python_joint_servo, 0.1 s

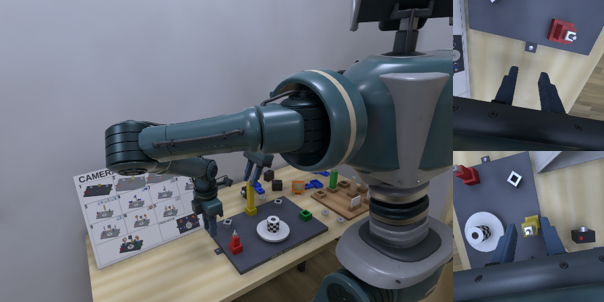R joints 84 8 -110 85 -88 47 -15, 433 96 160, 0 38 -92, 100 0 0, 36. L joints 85 66 -123 116 69 -57 -34, 341 308 102, 0 0 -100, -100 2 0, 32. Torso joints 476. Base. Camera -294 572 662, 81 -43 -40, -49 -87 -6
right.servo_j([1.468, 0.138, -1.922, 1.478, -1.544, 0.814, -0.257])
right.gripper.move(0.036)
left.servo_j([1.483, 1.158, -2.154, 2.027, 1.205, -1.001, -0.601])
left.gripper.move(0.032)
torso.move(0.476)
base.move(0.000, 0.000, 0.000)

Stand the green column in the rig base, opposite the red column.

right.servo_j([1.508, 0.157, -1.915, 1.514, -1.519, 0.829, -0.247])
left.servo_j([1.472, 1.151, -2.157, 2.018, 1.198, -0.990, -0.597])
torso.move(0.480)
